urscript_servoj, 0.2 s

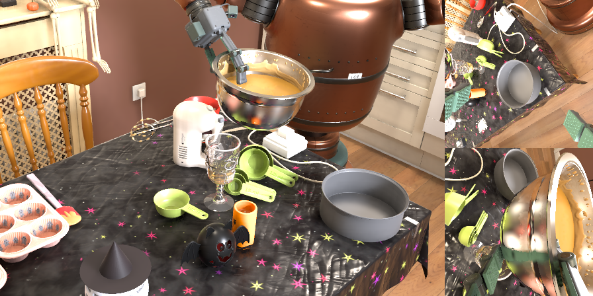R joints 106 112 -81 129 116 -48 84, 577 -326 300, 51 47 -72, 51 51 70, 54. L joints 110 73 -81 76 145 -88 20, 658 237 328, -11 -63 -77, 15 75 -64, 138. Torso joints 269. Camera 1807 -399 857, -86 4 -51, 1 100 6
servoj([1.8483, 1.9588, -1.4178, 2.2575, 2.0267, -0.8392, 1.4709]) # right
rq_move(155) # right
servoj([1.9195, 1.2717, -1.4100, 1.3196, 2.5387, -1.5439, 0.3564]) # left
rq_move(0) # left
set_torso([0.269])

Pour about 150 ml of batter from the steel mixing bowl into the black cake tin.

servoj([1.8510, 1.8420, -1.3801, 2.2674, 2.0396, -0.8025, 1.4825]) # right
rq_move(174) # right
servoj([1.9183, 1.2751, -1.4098, 1.3233, 2.5400, -1.5424, 0.3555]) # left
